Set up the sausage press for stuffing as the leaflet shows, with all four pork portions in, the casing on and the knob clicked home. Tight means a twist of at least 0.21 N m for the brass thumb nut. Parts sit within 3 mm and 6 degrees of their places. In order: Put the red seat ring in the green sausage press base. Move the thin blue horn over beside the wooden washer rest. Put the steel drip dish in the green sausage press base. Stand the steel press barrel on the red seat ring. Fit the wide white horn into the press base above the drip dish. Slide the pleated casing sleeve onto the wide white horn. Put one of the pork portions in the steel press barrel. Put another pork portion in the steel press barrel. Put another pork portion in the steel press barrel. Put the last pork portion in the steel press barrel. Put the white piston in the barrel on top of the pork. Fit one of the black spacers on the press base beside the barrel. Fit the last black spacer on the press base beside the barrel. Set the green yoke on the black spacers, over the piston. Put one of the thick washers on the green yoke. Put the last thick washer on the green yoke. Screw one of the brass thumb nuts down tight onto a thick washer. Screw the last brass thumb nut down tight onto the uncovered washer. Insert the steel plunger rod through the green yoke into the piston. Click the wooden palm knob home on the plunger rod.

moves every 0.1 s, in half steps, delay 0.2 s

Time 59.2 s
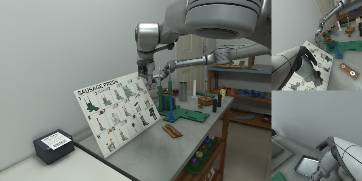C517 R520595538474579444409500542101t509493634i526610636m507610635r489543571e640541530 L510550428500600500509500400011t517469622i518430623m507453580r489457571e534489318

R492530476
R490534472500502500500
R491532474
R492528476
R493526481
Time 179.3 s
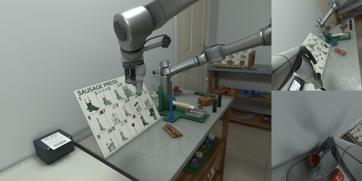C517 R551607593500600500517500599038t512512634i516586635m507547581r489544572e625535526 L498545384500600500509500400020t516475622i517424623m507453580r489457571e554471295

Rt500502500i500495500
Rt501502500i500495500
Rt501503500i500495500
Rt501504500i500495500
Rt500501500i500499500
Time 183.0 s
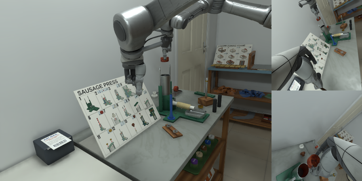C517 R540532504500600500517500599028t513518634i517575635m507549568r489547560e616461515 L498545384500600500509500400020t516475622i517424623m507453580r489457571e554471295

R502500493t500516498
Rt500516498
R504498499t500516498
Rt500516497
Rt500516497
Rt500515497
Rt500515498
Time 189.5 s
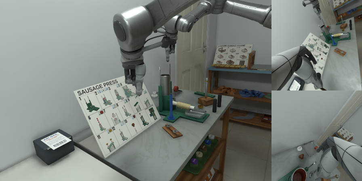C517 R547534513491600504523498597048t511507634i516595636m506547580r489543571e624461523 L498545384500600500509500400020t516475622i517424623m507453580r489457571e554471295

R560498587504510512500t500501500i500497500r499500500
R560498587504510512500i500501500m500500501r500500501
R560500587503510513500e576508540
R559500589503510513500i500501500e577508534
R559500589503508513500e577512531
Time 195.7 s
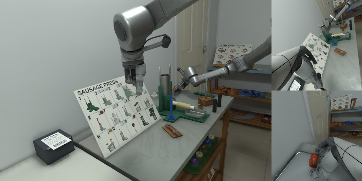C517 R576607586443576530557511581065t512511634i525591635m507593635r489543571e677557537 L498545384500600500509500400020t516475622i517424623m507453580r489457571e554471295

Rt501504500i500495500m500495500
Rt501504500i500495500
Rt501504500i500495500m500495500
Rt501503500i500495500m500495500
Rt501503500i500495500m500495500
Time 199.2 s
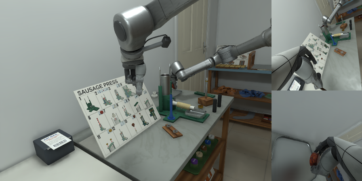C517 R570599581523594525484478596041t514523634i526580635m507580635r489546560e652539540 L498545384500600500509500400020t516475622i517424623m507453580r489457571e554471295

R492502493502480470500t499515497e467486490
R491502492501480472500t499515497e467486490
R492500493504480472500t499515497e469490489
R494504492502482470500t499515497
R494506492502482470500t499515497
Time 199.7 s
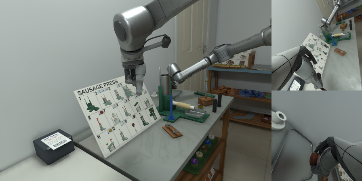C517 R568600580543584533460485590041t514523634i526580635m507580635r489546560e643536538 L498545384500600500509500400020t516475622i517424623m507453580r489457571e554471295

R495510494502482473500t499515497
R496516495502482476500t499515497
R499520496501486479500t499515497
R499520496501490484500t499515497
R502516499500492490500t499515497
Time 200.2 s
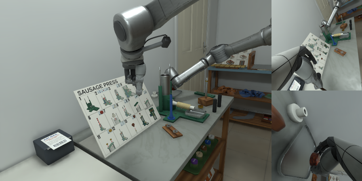C517 R567603579557570544443495582041t514523634i526580635m507580635r489546560e637536535 L498545384500600500509500400020t516475622i517424623m507453580r489457571e554471295

R503512500501494494500t499515497
R503508500t499515497
R502502499500498500500t499515497m500495499
R503500498t499515497
R504498499502500499500t499515497
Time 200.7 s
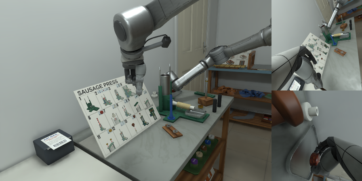C517 R566607578560565547439499579041t514523634i526580635m507580635r489546560e634538532 L498545384500600500509500400020t516475622i517424623m507453580r489457571e554471295

R503498500t499515497
R501498502500500500500t499515497
R503498500t499515497
Rt499515497
Rt499515497
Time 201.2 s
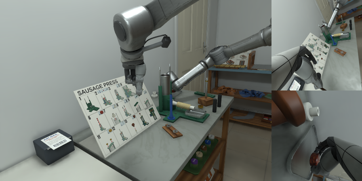C517 R566607578560564547438500579041t514523634i526580635m507580635r489546560e634538532 L498545384500600500509500400020t516475622i517424623m507453580r489457571e554471295

Rt499515497
R502500499501500502500t498515497
R502500496502500503500t498515497
R502504496t498515497
R503508498t498515497
R502510499t498515497m500495499
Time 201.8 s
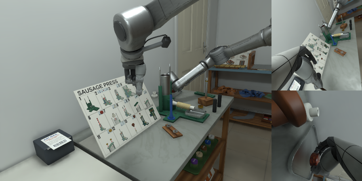C517 R566607578559565548438498579041t514523634i526580635m507580635r489546560e634538532 L498545384500600500509500400020t516475622i517424623m507453580r489457571e554471295

R503508500t498515497
Rt498515497
Rt498515497
R504500499t498515497
Rt498515497
R503500500t499512498i499492499m500496499
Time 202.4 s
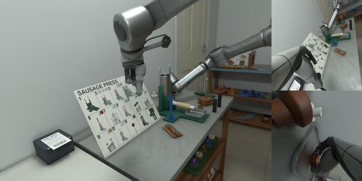C517 R566609578559565548438498579041t514523634i526580635m507580635r489546560e634540531 L498545384500600500509500400020t516475622i517424623m507453580r489457571e554471295

Rt499504500i500497500m500499500
Rt500499500i500501500m500501500
hold
Ri500502500m500501500
Rt500501500m500501500
Rt500498500i501504500m500503500
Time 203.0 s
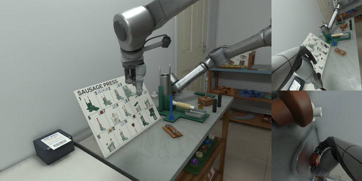C517 R566609578559565548438498579045t513520634i525581635m507581635r489546560e634540531 L498545384500600500509500400020t516475622i517424623m507453580r489457571e554471295

Rt499493500i501508500m500507500r500499503
Rt498490499i501512500m500508500r500498506
Rt499493500i500512500r500498508
Rt500497500i500509500r500498507
Ri500505500r500499505
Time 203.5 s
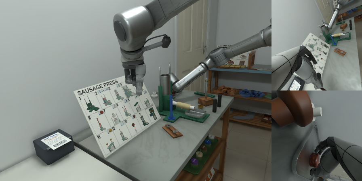C517 R566609578559565548438498579061t512512634i526589635m507589635r489545564e634540531 L498545384500600500509500400020t516475622i517424623m507453580r489457571e554471295

R502498499t500501500
R495490494i500501500r500500502
R487482487i500499500
R480472480i500495500
R474468477i500494500e473482488
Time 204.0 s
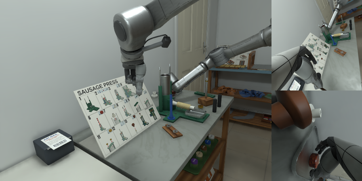C517 R565608577559565548438498579066t512511634i526596635m507590635r489543571e634540531 L498545384500600500509500400020t516475622i517424623m507453580r489457571e554471295

R473464478
R476462478
R473456478
R469446473
R499498493502500499500 B500500500
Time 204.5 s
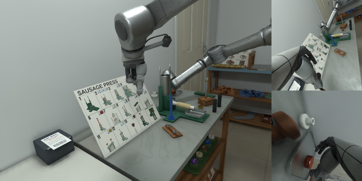C517 R561601573560564547439498579063t512512634i526590635m507590635r489543571e630536529 L499544386500600500509500400020t516475622i517424623m507453580r489457571e554471295

R499498493
hold
hold
hold
R503498500500500500500
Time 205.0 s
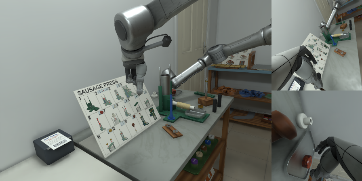C517 R561600574560564548439498579063t512512634i526590635m507590635r489543571e630535530 L499544385500600500509500400020t516475622i517424623m507453580r489457571e554470296

R508498504
R512496509
R517496512
hold
R507500502
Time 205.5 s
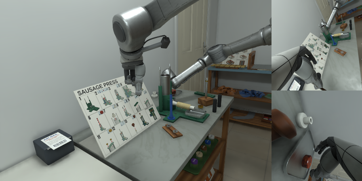C517 R562600574560564548439498579063t512512634i526590635m507590635r489543571e631535530 L498545384500600500509500400020t516475622i517424623m507453580r489457571e554471295

hold
hold
hold
Rt500498501i499503501m499495499
Rt498491501i496511501m498477489
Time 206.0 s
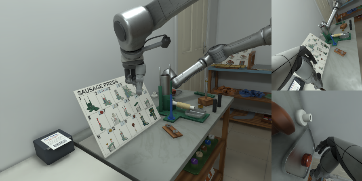C517 R563600575560564548439498579063t512511634i526590635m507590635r489543571e632535531 L498545385500600500509500400020t516475622i517424623m507453580r489457571e554470296

Rt497484500i493516500m498464469
Rt497482499i493517499m500464454
Rt498487498i498512498m499481462
Ri498506499m501493476
Ri498502499
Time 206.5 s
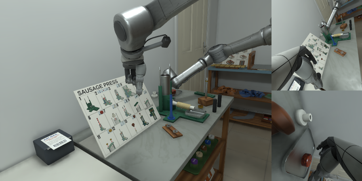C517 R564600575560564548439498580069t509494634i520609635m505550597r489543571e632535531 L499545385500600500509500400020t516475622i517424623m507453580r489457571e554470296

Ri497500500m501499495
hold
R503498500498498501500t501505501i499493501
R506498501497496502500t501508501i499489501
R507496502492492503500t502511501i500489501
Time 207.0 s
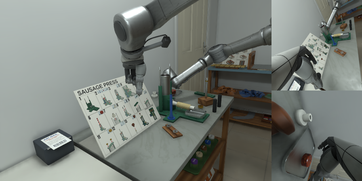C517 R564600575560564548439498579073t509490633i516612634m507547580r489543571e632535531 L499545385500600500509500400020t516475622i517424623m507453580r489457571e554470296

R508496504488488507500t502511500i500491500
R508496501482484509500t501510500i500490500
R510494503479480512500t502509500i500496500
R511492504477478513500t501504500i500496500
R511494504476478511500t500503500i500497500
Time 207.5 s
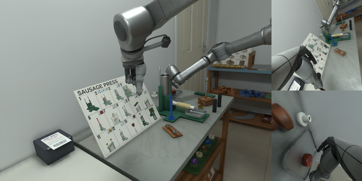C517 R564600576551572546431503572049t511506634i516594635m507547580r489543571e639533537 L499545385500600500509500400020t516475622i517424623m507453580r489457571e554470296

R511494504476478511500t500501500
R511494507475476514500t500499500i500501500
R511496507475476514500t500501500i500499500
R512496506474478513500t500504500i500494500m500500499r500500499
R512496506474478513500t500511499i501487499m500500497r500500497e544480517
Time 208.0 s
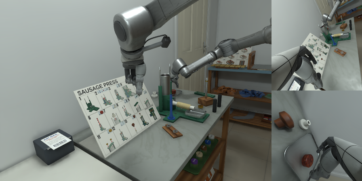C517 R566599577533586539416508554044t512509634i516592636m507547580r489543571e655529545 L498545385500600500509500400020t516475622i517424623m507453580r489457571e554470296

R511498507475476514500t500498500i500501500m500500499r500500499e542480515
R511500507477476513500t500498500i500505500m500500501r500500501
R511502507474476513500t499497500i499506500
R511502507474478513500t500499500i500502500
R511502507477478513500
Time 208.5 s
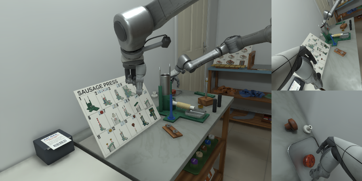C517 R567599577516596524406508532041t512511634i516590635m507547579r489543571e667524550 L499545385500600500509500400020t516475622i517424623m507453580r489457571e554471296

R509502508479480512500
R507502505480482510500
R507500505483486508500
R505500503488490507500
R504498502491492505500
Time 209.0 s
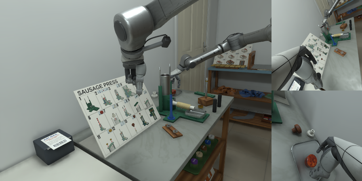C517 R568601578504600506401503513042t512511634i516590635m507547580r489543571e672520551 L499545385500600500509500400020t516475622i517424623m507453580r489457571e554471296

R503498500494494502500
R502498499497496502500
hold
hold
hold
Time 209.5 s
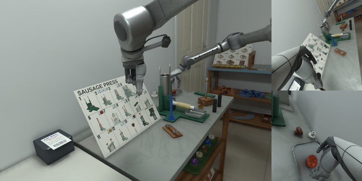C517 R568601579500600500400500507042t512511634i516590635m507547580r489543571e671519552 L499545385500600500509500400020t516475622i517424623m507453580r489457571e554471296

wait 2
R502508499
R499520498
R499524498
R500522497
R500518497498500501500
R502512499
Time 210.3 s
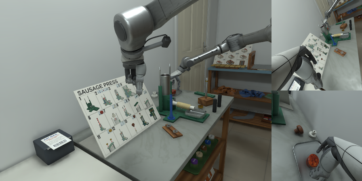C517 R568604579500600500400500507042t512511634i516590635m507547580r489543571e670521551 L499545385500600500509500400020t516475622i517424623m507453580r489457571e554471296

R503504500500500500500
hold
hold
hold
Rt500501500i500497500
Rt501503500i500495500
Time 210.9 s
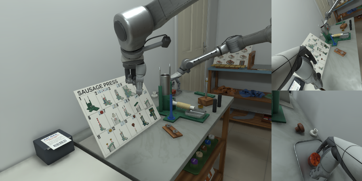C517 R568607578500600499400500507042t512511634i516590635m507547580r489543571e669524550 L499545385500600500509500400020t516475622i517424623m507453580r489457571e554471296

hold
Ri500495500
Rt500502500i500495500
Rt500502500i500495500
Rt500502500i500495500
Rt501503500i500495500
Ri500495500
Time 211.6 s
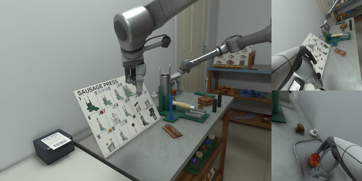C517 R568607578500600499400500507034t513514634i516582636m507547580r489543571e669523550 L499545385500600500509500400020t516475622i517424623m507453580r489457571e554471296

Rt501504500i500495500
Rt500502500i500497499
Rt501508499i501492498m500500498r500500498
Rt501513498i502487497m500500496r500500497
Rt501515498i502486497r500500497
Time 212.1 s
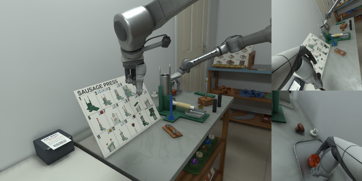C517 R568607578500600499400500507030t513516634i516578635m507547580r489543571e669523550 L499545385500600500509500400020t516475622i517424623m507453580r489457571e554471296

R502490499t501515498i501485497m500500497r500500497
R502474499t501515498m500500497r500500497e500482503
R501458494t501515498m500500497r500500497e502472506
R499450488t501515498m500500497r500500497
R496442478t501515498m500500497r500501497
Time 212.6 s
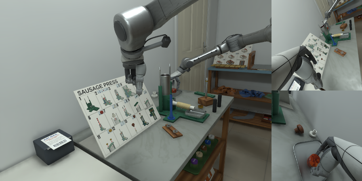C517 R567604578500600499400500507027t513518634i516576635m507547574r489543566e670522551 L499545385500600500509500400020t516475622i517424623m507453580r489457571e554470296

R493436468t501515498m500500497r500501497
R486430453t501515498m500500497r500501497
R481422444t501515498m500501497r500501498
R479420438t501514498
R479418438t500514498r500502499e491458502
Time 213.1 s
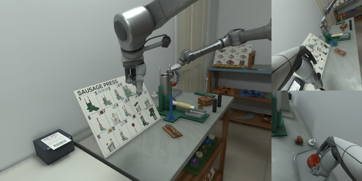C517 R564587570500600500400500507027t513518634i516576635m507547570r489544562e673513553 L499545385500600500509500400020t516475622i517424623m507453580r489457571e554470296

R479420438t500514498m500501499
R479420438t500514498
R479420438t500514498
R479418438t500514498
R481420436t500514498
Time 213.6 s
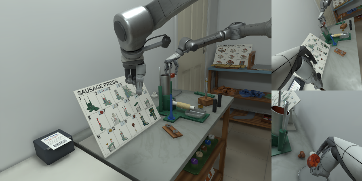C517 R558566553500600500400500507028t513518634i516576635m507549568r489547560e672503553 L499545385500600500509500400020t516475622i517424623m507453580r489457571e553470296

R480418435t500514498
R479420438t500514498e468458492
R479420438t500514498e460456488
R478424433t500514498e459458486
R477430429t500514498
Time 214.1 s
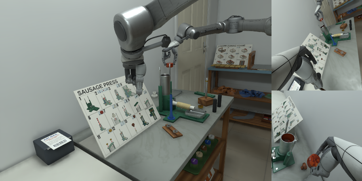C517 R552544536500600500400500507028t513518634i516576635m507549568r489547560e666493552 L499545385500600500509500400020t516475622i517424623m507453580r489457571e553470296

R474444421500500500500t500514498
R473464417t500514498
R472482418t500514498
R476498427t499514497
R483508442t499514497
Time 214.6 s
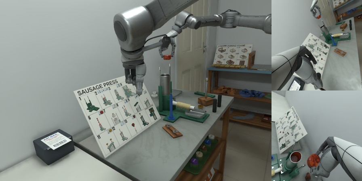C517 R544530515500600500400500507028t513518634i516576635m507549568r489547560e654484548 L499545385500600500509500400020t516475622i517424623m507453580r489457571e553470296

R490510457t499514498
R493508472t499514498
R498504484t499514498
R500502490t499515498
R501500494t499515498
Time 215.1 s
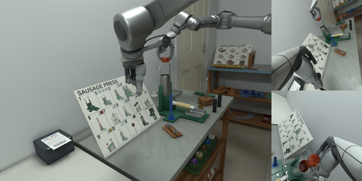C517 R540532502500600500400500507028t513518634i516576635m507549568r489547560e644485544 L499545385500600500509500400020t516475622i517424623m507453580r489457571e553470296

Rt499515498
Rt499515498
R504498499t499515498
Rt499515497
R503498500t499515497
Rt499515497
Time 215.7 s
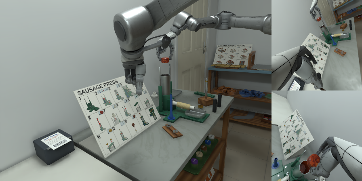C517 R539533501500600500400500507028t513518634i516576635m507549568r489547560e643486544 L499545385500600500509500400020t516475622i517424623m507453580r489457571e554470296

Rt499514498i502486497
R503506500t498514498
R503518500t498514498
R501534502t499515498e496520501
R501550502t499515498e497530502
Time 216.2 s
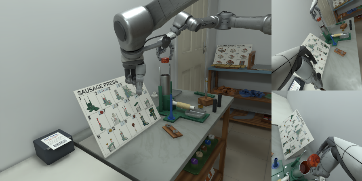C517 R539533501500600500400500507028t513518634i516576635m507549568r489547560e643486544 L499545385500600500509500400020t516475622i517424623m507453580r489457571e554470296

R501556502t499515498e497534502
R501550502500500503500t499515497
R501544502t499515497
R503542500t499515497
R504534499t498514498
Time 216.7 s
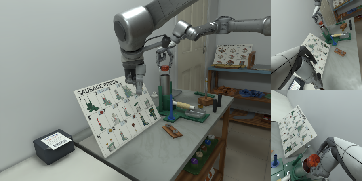C517 R539546502500600499400500507028t513518634i516576635m507549568r489547560e643494545 L498545385500600500509500400020t516475622i517424623m507453580r489457571e554471296

R503520500t498514498
R503510500t498514498
R503504500t498515498
Rt498515498
R503500500t498515498
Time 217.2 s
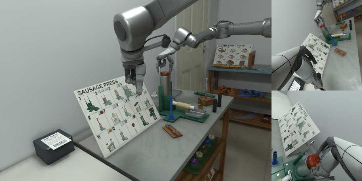C517 R539554502499600499400499507028t513518634i517576635m507549568r489547560e643499545 L499545385500600500509500400020t516475622i517424623m507453580r489457571e554471296

Rt498515497
Rt498515497
Rt498515497
Rt498515498
Rt498515498
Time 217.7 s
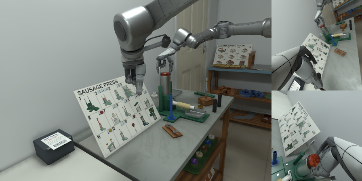C517 R539554502499600499400499507028t513518634i517576635m507549568r489547560e643500545 L499545385500600500509500400020t516475622i517424623m507453580r489457571e554471296

Rt498515498
Rt498515498i502488498
Rt497510499i502494500m500498504
Rt497499501i501509502m499497523r500499501
Rt496484502i505526502m498516553r500498505
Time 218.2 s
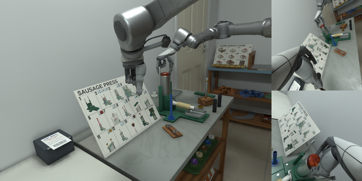C517 R539554502499600499400499507028t513519634i517576636m507549568r489547560e643500545 L499545385500600500509500400020t516475622i517424623m507453580r489457571e554471296

Rt496477500i507531499m500553561r500499506
Rt496476498i504520498m499565543r500499506
Rt498484497i504512497m502549515r500499506
Rt499492498m501522501r500499505
Rm501507500
